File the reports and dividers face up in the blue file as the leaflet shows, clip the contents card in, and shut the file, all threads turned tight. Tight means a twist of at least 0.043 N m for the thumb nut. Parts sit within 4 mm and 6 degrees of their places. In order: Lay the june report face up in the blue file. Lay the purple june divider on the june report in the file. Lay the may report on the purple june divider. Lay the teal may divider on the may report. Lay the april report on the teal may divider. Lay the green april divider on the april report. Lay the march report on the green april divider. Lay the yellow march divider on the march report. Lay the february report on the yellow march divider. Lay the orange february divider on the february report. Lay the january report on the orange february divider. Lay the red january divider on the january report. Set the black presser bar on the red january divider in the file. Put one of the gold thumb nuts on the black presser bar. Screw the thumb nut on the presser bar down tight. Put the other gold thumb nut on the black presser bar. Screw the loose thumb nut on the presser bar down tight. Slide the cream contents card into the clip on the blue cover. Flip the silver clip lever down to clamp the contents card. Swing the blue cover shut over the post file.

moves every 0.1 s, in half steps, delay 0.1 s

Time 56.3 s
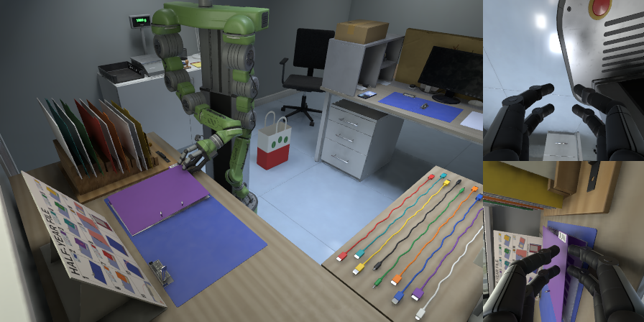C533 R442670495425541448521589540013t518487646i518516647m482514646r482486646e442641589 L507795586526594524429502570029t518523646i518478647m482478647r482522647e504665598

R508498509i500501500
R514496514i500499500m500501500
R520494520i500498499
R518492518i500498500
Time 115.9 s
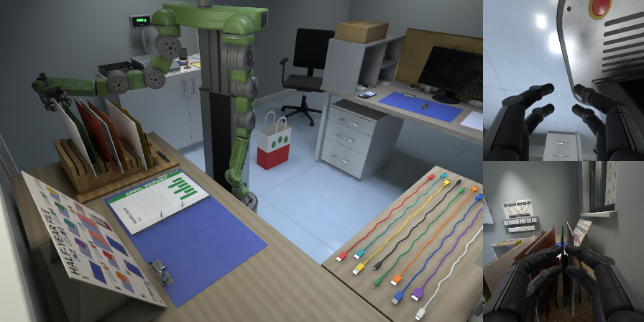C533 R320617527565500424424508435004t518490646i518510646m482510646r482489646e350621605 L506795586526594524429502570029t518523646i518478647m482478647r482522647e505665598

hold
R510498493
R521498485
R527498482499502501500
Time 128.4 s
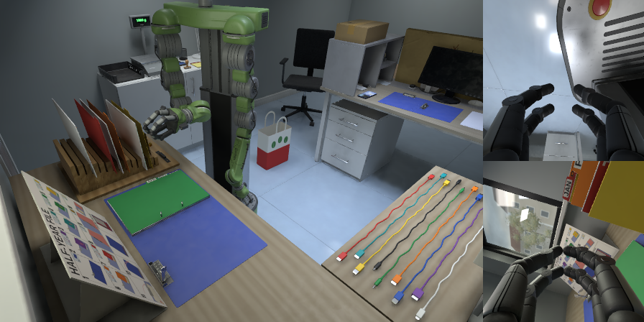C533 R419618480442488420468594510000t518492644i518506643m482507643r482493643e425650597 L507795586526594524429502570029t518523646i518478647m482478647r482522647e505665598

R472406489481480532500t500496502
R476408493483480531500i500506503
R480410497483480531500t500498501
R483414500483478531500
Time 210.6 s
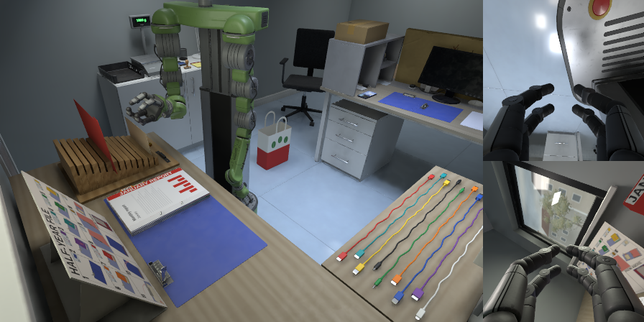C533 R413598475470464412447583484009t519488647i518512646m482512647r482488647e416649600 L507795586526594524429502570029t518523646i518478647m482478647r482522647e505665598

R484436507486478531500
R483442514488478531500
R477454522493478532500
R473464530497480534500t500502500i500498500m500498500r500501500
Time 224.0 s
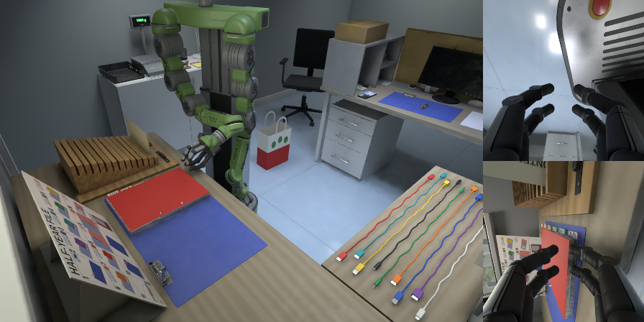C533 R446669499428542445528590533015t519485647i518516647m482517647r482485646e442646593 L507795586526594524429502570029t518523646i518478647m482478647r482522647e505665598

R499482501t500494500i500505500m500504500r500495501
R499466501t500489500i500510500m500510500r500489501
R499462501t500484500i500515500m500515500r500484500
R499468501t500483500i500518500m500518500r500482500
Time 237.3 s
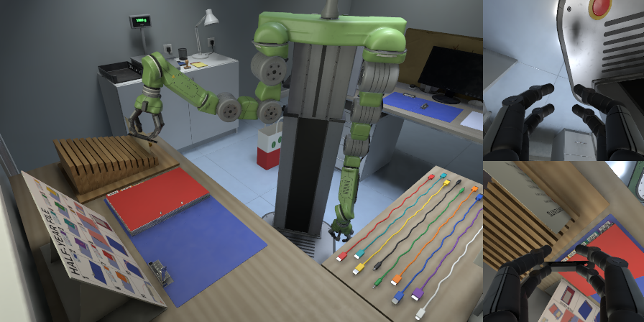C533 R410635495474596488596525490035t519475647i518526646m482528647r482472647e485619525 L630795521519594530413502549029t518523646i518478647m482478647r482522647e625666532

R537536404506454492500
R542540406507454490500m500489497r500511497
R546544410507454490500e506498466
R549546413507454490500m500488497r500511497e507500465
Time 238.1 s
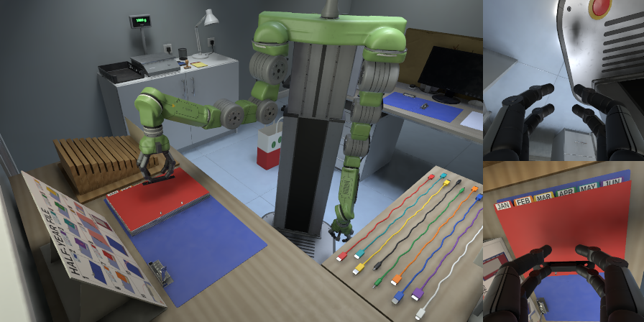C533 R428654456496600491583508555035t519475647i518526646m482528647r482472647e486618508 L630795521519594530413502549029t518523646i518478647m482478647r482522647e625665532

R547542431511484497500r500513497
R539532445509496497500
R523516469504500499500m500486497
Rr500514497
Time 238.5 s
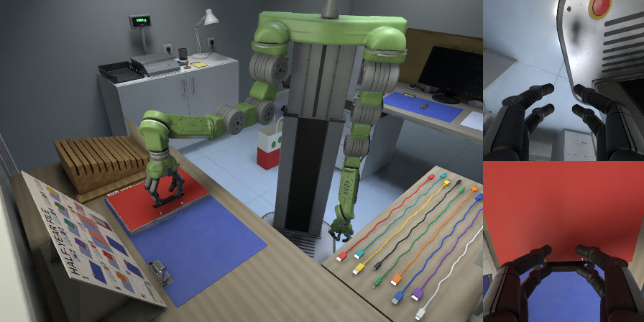C533 R437663442500600500577500564035t519475647i518526646m482528647r482472647e488619498 L630795520519594530413502549029t518523646i518478647m482478647r482522647e625665532

hold
R501498504m500486497
Rr500515497
Rm500485496
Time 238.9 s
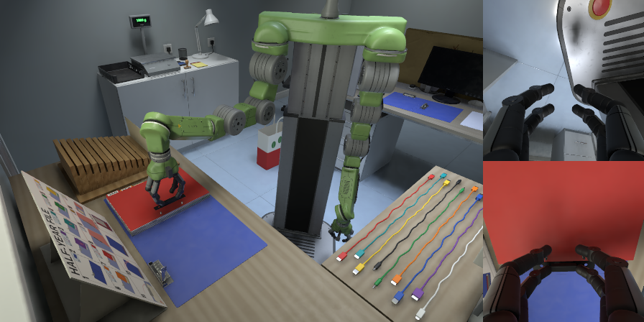C533 R438663442500600500577501564035t519475647i518526646m482528647r482472647e488619497 L630795521519594530413502549029t518523646i518478647m482478647r482522647e625665532

Rr500515496
hold
R501500501m500484496
R503512503r500516496
R504520504
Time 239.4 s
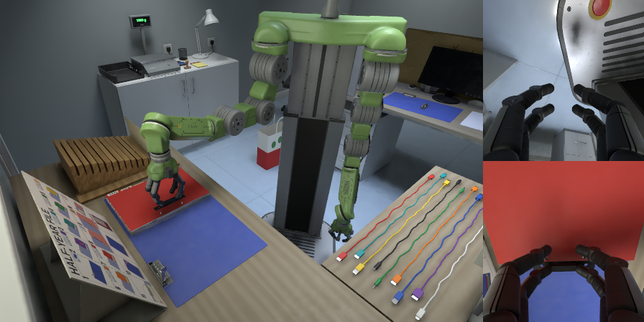C533 R437663442500600499577501564035t519475647i518526646m482528647r482473647e488619497 L630795520519594530413502549029t518523646i518478647m482478647r482522647e625665532

R504518504501500499500r500516495
R503512503m500483495
R503508503
R504506501r500516495
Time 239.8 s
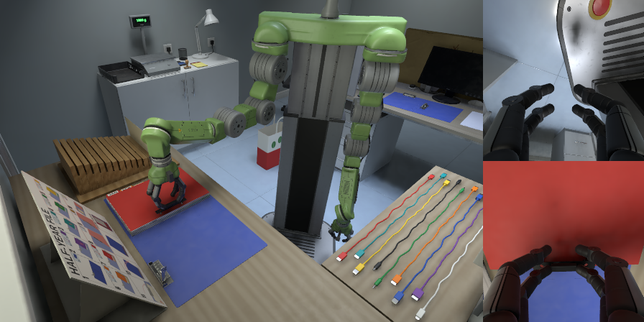C533 R438667442500600500577499564035t519475647i518526646m482528647r482473647e488622498 L630795520519594530413502549029t518523646i518478647m482478647r482522647e625665532

R503504500m500482495r500517495
R501506501
R501506501
R501508501
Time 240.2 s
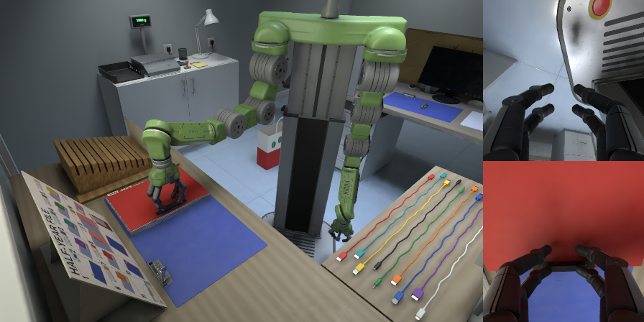C533 R438669442500600500577500564035t519475647i518526646m482528647r482473647e488623498 L630795520519594530413502549029t518523646i518478647m482478647r482522647e625665532

R501504501m500481494
hold
Rr500518494
hold
Rm500481494
hold
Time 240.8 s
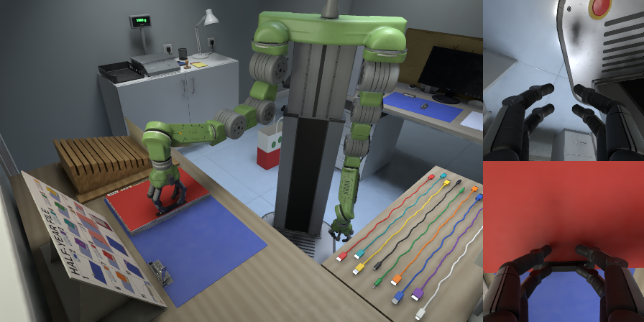C533 R438670442500600500577500564035t519475647i518526646m482527647r482473647e488623498 L630795520519594530413502549029t518523646i518478647m482478647r482522647e625665532

R503498503m500480494
Rr500519494
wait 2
Rt500496500i500503500m500483494r500517495
Rt500491500i500509500m500489495r500510496
Rt500490500i500509500m500491496r500508496
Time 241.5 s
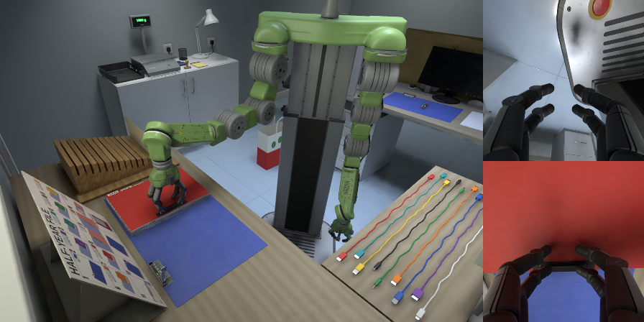C533 R438670442500600500577500564036t519474647i518526646m482527647r482473647e489624498 L630795520519594530413502549029t518523646i518478647m482478647r482522647e625665532

Rm500493497r500507497
Rm500494498r500506498
Rm500496498r500504498
Rm500497499r500503499
Rm500499499r500502499
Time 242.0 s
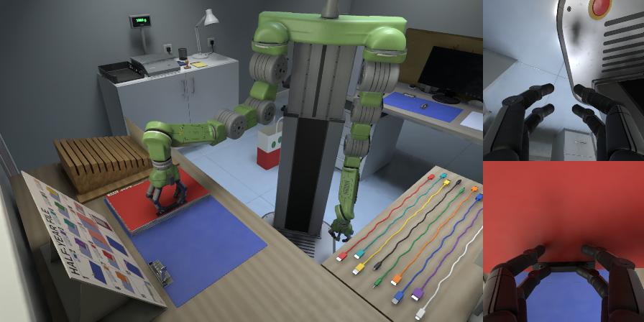C533 R438670442500600500577500564055t519464647i518535646m482528645r482471645e489624498 L630795520519594530413502549029t518523646i518478647m482478647r482522647e625665532

Rm500500501r500501500
Rm500501500r500499500
Rm500502501r500498501
Rm500503501r500497501
Rm500504501r500496501
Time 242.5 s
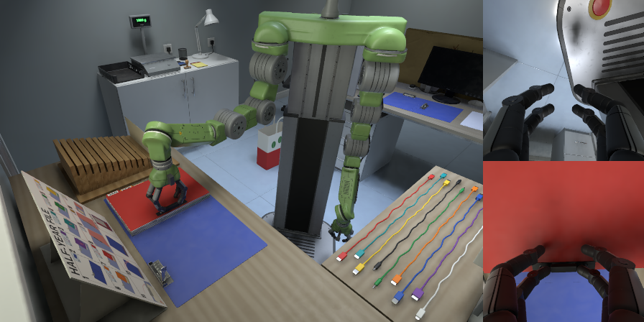C533 R438670442500600500577500564055t519464647i518535646m482530645r482470645e489624498 L630795520519594530413502549029t518523646i518478647m482478647r482522647e625665532

Rm500505501r500496501
Rr500496501
Rm500504500
Rm500505500
R500492503t500504499i500497500m500498500r500503500
R497462508t500509500i500491500m500491501r500509500
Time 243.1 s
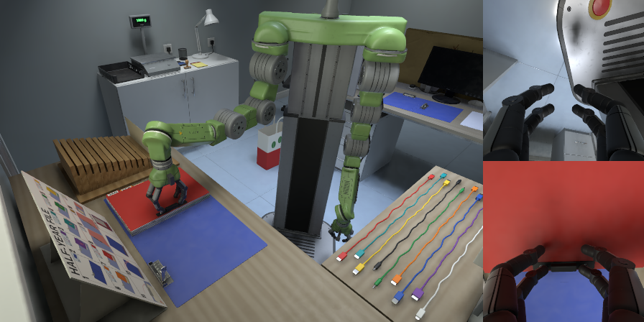C533 R438670442500600500577500564055t519464647i518535646m482533646r482467646e489623498 L630795521519594530413502549029t518523646i518478647m482478647r482522647e625665532

R490434518497504500500t500512500i500488500r500511500
R470428544492512500500t500503499i500495499m500496499r500505499
R451438570489522500500t500509498i500487497m500487497r500513497
R443448585489532500500t500503500i500497500m500498500r500502500
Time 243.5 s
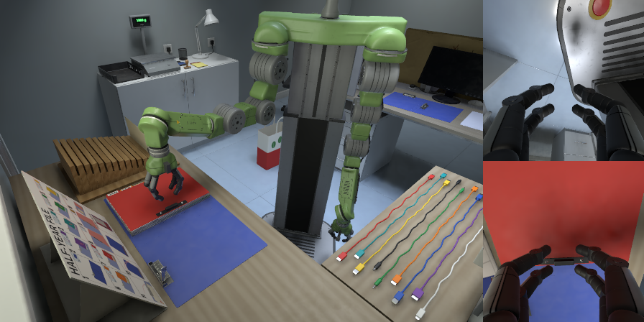C533 R435659446500600497579502561036t519474647i518526646m482525647r482475646e487618500 L630795520519594530413502549029t518523646i518478647m482478647r482522647e625665532

R443454587489538500500t500505499i500494499m500493499r500506499e484476549 Le501500501
R444456589490540501500t500509498i500488497m500487497r500512497
R449454590491540503500t500499501i500502501m500502501r500497501
R453456592493540504500r500495502
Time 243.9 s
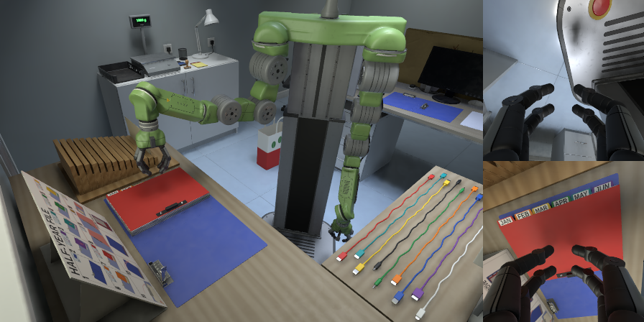C533 R422649465498599489592506537023t519480645i518519645m482518645r482482645e484614511 L630795520519594530413502549029t518523646i518478647m482478647r482522647e625665532

R456456594494542506500
R460460596494542506500
R463462599496542507500
R464466600499542507500
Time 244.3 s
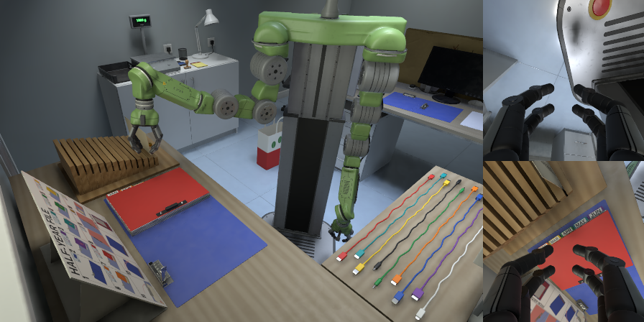C533 R412640484490598485599511507029t519477647i518523646m482522647r482478647e482613520 L630795520519594530413502549029t518523646i518478647m482478647r482522647e625665532

R468472602497542506500
R471478604497540506500
R474484607500540506500
R478494609501542501500
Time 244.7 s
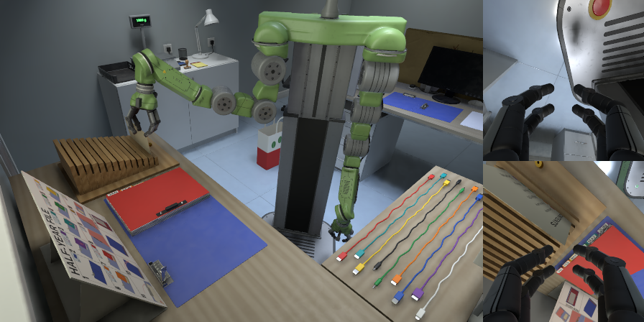C533 R404634506481597486596515476030t519477647i518523646m482522647r482477647e481613529 L630795521519594530413502549029t518523646i518478647m482478647r482522647e625665532

R482508607501542499500
R485524605501542496500
R488538599501542493500
R492556592501540490500e493520530
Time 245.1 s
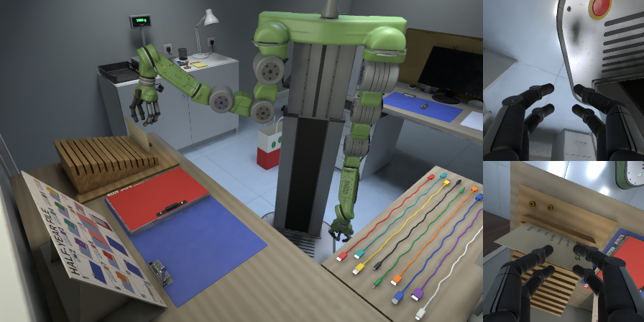C533 R400636530479597493584514448030t519477647i518523646m482522647r482477647e479614537 L630795521519594530413502549029t518523646i518478647m482478647r482522647e625665532

R497572582501538487500e496520527
R502586565500532483500
R507590552499526482500
R508580540499514484500
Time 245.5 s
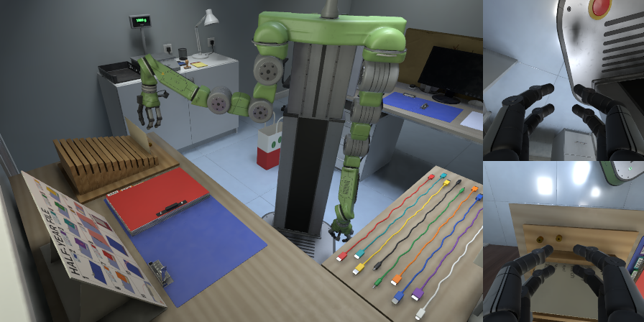C533 R399651548488599498568506427030t519477647i518523646m482522647r482477647e477619543 L630795521519594530413502549029t518523646i518478647m482478647r482522647e625665532

R507562530500504489500
R504532516501500493500
hold
hold
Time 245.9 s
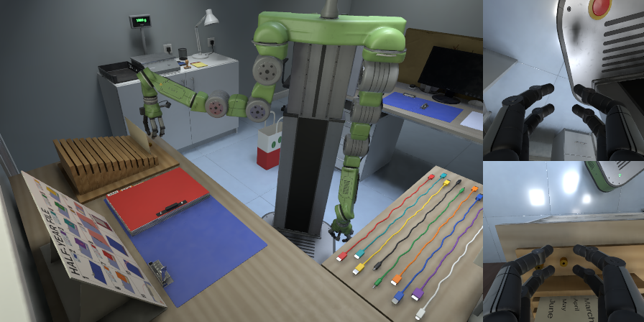C533 R400665554497600497563500422030t519477647i518523646m482522647r482477647e475624545 L630795521519594530413502549029t518523646i518478647m482478647r482522647e625666532

hold
hold
hold
R501500499
hold
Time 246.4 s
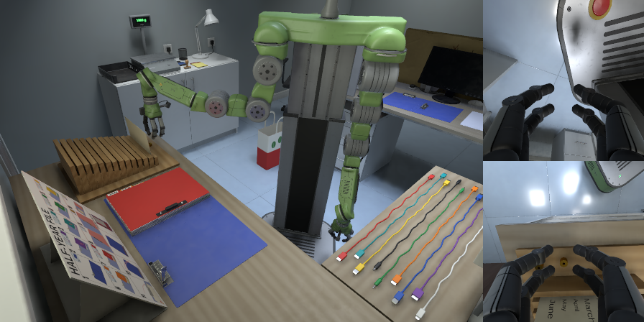C533 R400664554497600498563500422030t519477647i518523646m482522647r482477647e475623545 L630795521519594530413502549029t518523646i518478647m482478647r482522647e625666532

hold
R501500499
R497516494
R490532490500498500500
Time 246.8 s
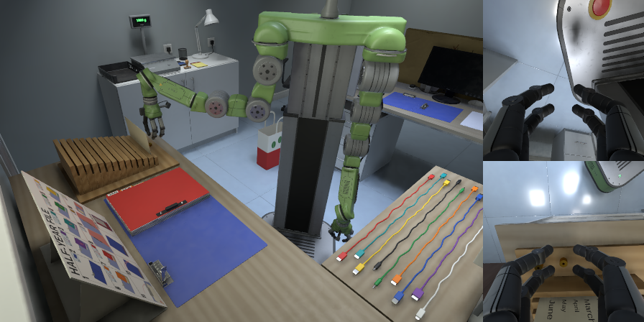C533 R400665554497600498563500423030t519477647i518523646m482522647r482477647e475624545 L630795521519594530413502549029t518523646i518478647m482478647r482522647e625665532

R490534490
R493528493
R496522496500500503500
R500520497
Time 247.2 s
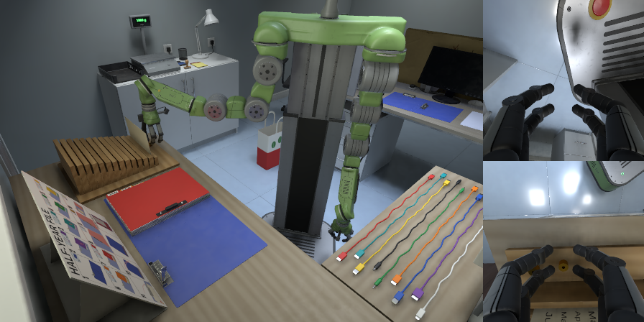C533 R398672552498600498564500423030t519477647i518523646m482522647r482477647e474627544 L630795521519594530413502549029t518523646i518478647m482478647r482522647e625665532

R501512499
hold
hold
Rt500503500i500498500m500497500r500503500
Rt500505500i500495500m500495500r500505500
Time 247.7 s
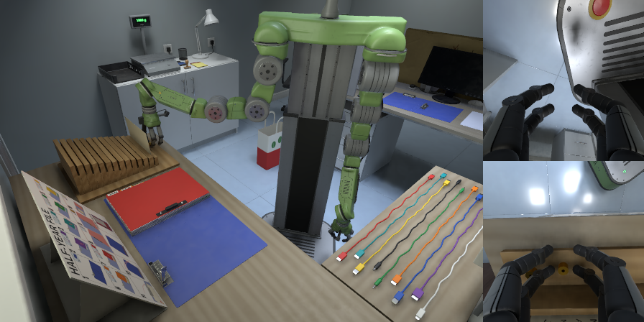C533 R398674552497600498564500423030t519477647i518523646m482523647r482478647e474629544 L630795521519594530413502549029t518523646i518478647m482478647r482522647e625665532

Rt500505500m500495500r500505500
Rt500505500i500495500m500495500r500505500
Rt500504500i500494500m500495500r500505500
Ri500494500
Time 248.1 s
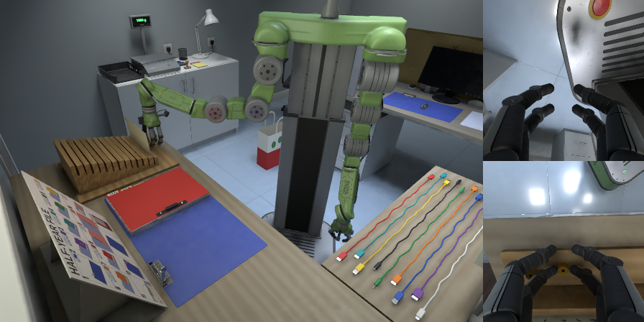C533 R398674552497600498564500423021t519483647i518521647m482517647r482483647e474629544 L630795521519594530413502549029t518523646i518478647m482478647r482522647e625665532

Rt500502499i500497499m500498499r500503499
Rt500504498i500493497m500493497r500507497
Rt500501500i500495499m500498500r500502500
Rm500498500r500502500
Ri500496500
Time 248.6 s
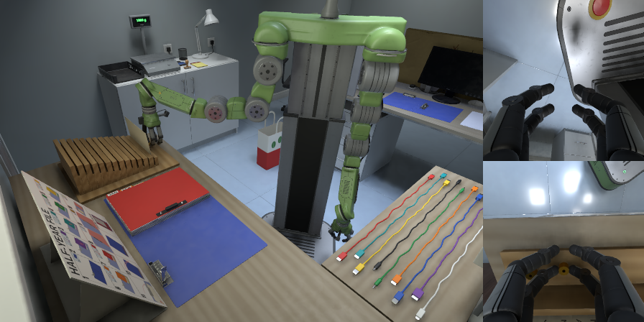C533 R398674552497600498564500423013t519487646i518516647m482516647r482485647e474629544 L630795521519594530413502549029t518523646i518478647m482478647r482522647e625665532

hold
Ri500496499m500497499
R500494500r500503499
R504468501
R506434503497498503500m500496499
R499410493496482510500i500501500r500504499
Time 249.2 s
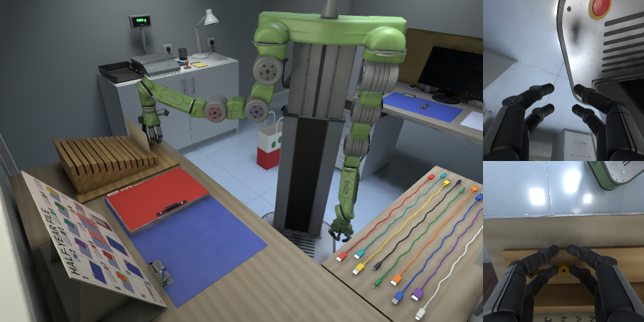C533 R398672552497600498564500423010t519486647i518512646m482516647r482484647e474628544 L630795521519594530413502549029t518523646i518478647m482478647r482522647e625666532

R487398482493464518500i500502500
R479396473491446523500m500496499
R473398467494436525500
R473406456497430528500m500495499r500505498
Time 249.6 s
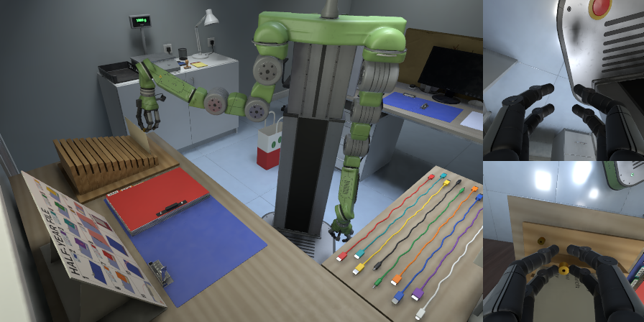C533 R395652549487599491580505441011t519486647i518513646m482515647r482484647e474619545 L630795521519594530413502549029t518523646i518478647m482478647r482522647e625666532

R478412443497430528500
R486426429494428525500
R493440414494428520500r500505498
R502462402496426516500m500494498
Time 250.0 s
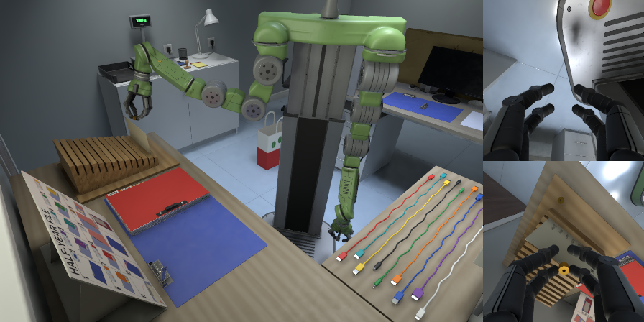C533 R389633536475594478597522488012t519486647i518514646m482516647r482485647e472611544 L630795521519594530413502549029t518523646i518478647m482478647r482522647e625665532

R508478397496426516500r500505498
R516496394496426513500e497486469
R522510394499426510500m500494497e497484466 Le501498496
R525520397501426510500m500493497
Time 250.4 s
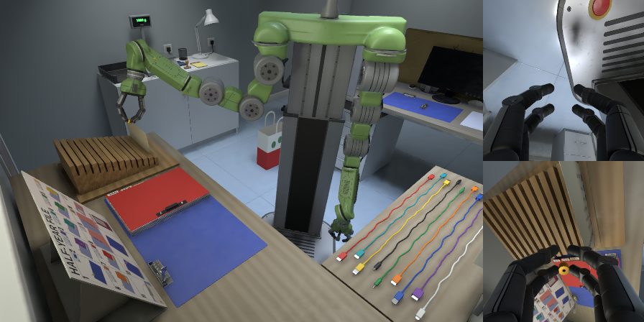C533 R390628514482591463586533539012t519486647i518514646m482515647r482485647e470607538 L630795521519594530413502549029t518523646i518478647m482478647r482522647e625665532

R527528400499426510500r500506498
R533532403499426510500
R539536405500426511500
R543538410500426511500e496512456
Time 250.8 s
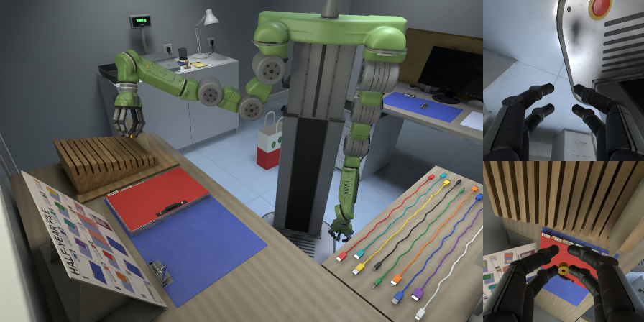C533 R396634492498591458550537578012t519486647i518514646m482515647r482485647e469605529 L630795520519594530413502549029t518523646i518478647m482478647r482522647e625665531

R546542413500426511500r500507498e495518455
R549546413499426510500e496516453
R549546415499428510500e499514450
R553548417500428511500e503514449 Le501500496
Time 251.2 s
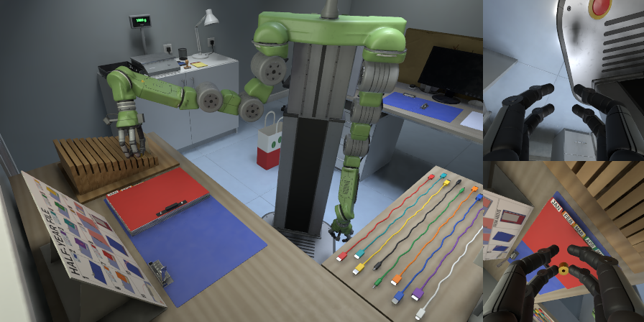C533 R406643473514591462499539592012t519486647i518514646m482515647r482485647e468607520 L630795521519594530413502549029t518523646i518478647m482478647r482522647e625666532

R557546418501426513500m500493498r500508498e510510448
R560546421503426514500e513510445
R560546421504426516500e517510441
R558542420508426520500m500492497
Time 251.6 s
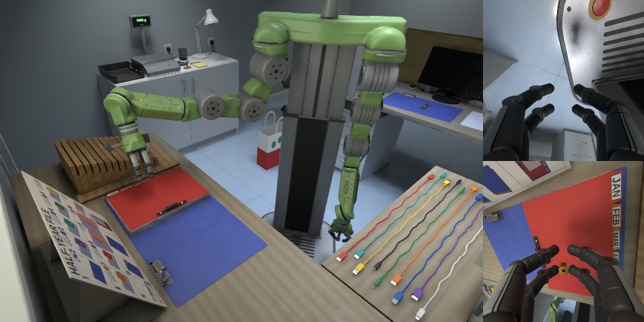C533 R418654455524594474448535578012t519486647i518514646m482515647r482485647e470609508 L630795520519594530413502549029t518523646i518478647m482478647r482522647e625666532

R557534415510428524500r500508497
R547522417514440528500
R536512425514454531500e534502438
R526502441514474528500e530506448 Le500500494
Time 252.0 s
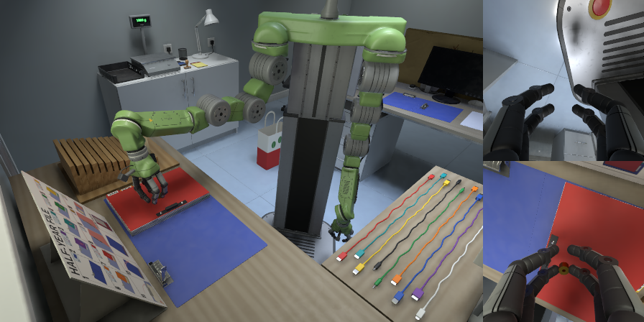C533 R429663438517598493411518543012t519486647i518514646m482515647r482485647e475608493 L630795521519594530413502549029t518523646i518478647m482478647r482522647e625666532

R519498456511492523500
R509496477506500514500
Rm500491497
R501498501500500500500
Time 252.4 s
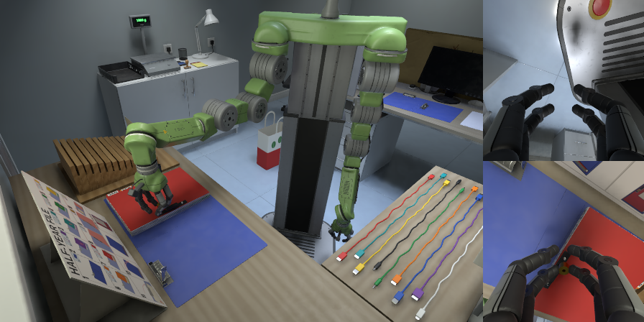C533 R432663428501600503405500532012t519486647i518514646m482515647r482485647e481609485 L630795521519594530413502549029t518523646i518478647m482478647r482522647e625665532

Rr500508496
hold
hold
hold
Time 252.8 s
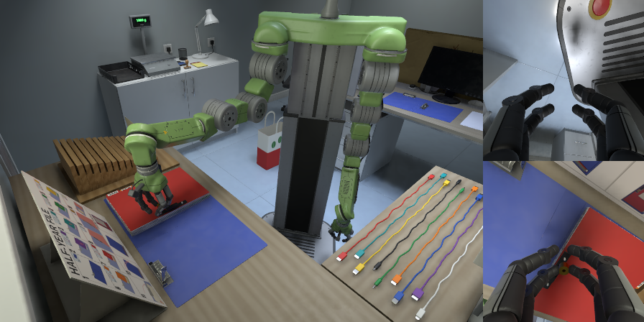C533 R432663428501600503405500532012t519486647i518514646m482515647r482485646e481609485 L630795521519594530413502549029t518523646i518478647m482478647r482522647e625665532

hold
R501498504m500490496
hold
Rr500509497
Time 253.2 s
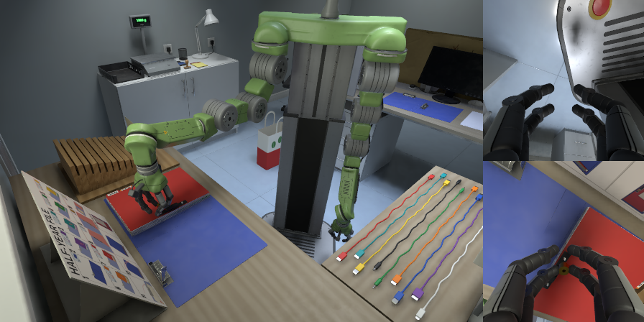C533 R432663428501600503405500532012t519486647i518514646m482515647r482485646e481609485 L630795520519594530413502549029t518523646i518478647m482478647r482522647e625665532

hold
hold
R501506501
R500516503
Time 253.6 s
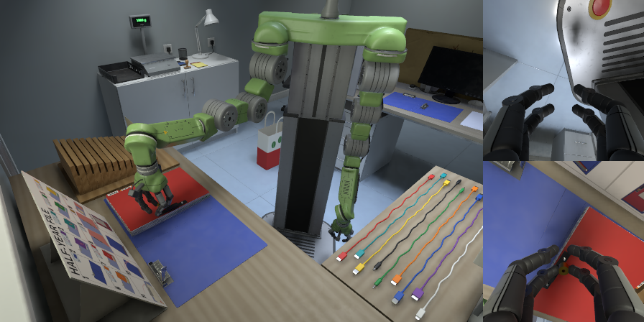C533 R432664428501600503405500532012t519486647i518514646m482515646r482485646e481609485 L630795520519594530413502549029t518523646i518478647m482478647r482522647e625665532

R500518503
R500512503
R501508501r500510498
R501506501m500490497
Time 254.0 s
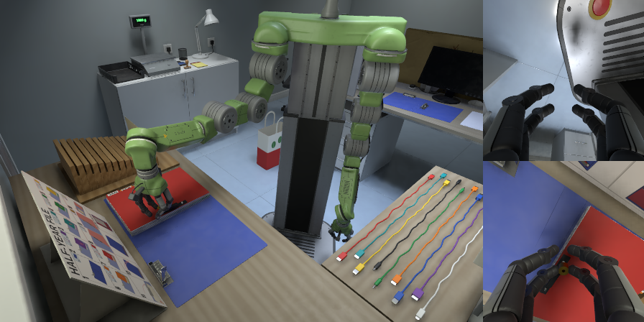C533 R431667428501600503405500532012t519486647i518514646m482514646r482485646e480611485 L630795520519594530413502549029t518523646i518478647m482478647r482522647e625665532

R503504503
R503502503
R501504501r500511496
R501504501
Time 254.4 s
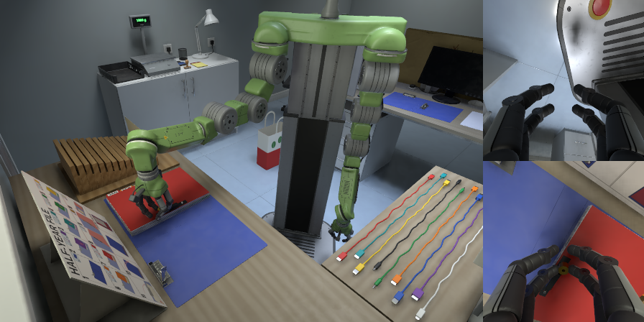C533 R431668428501600503405500532012t519486647i518514646m482514647r482485648e481612485 L630795520519594530413502549029t518523646i518478647m482478647r482522647e625665532

hold
hold
R496500504500546500500r500511495
R490500510500590500500
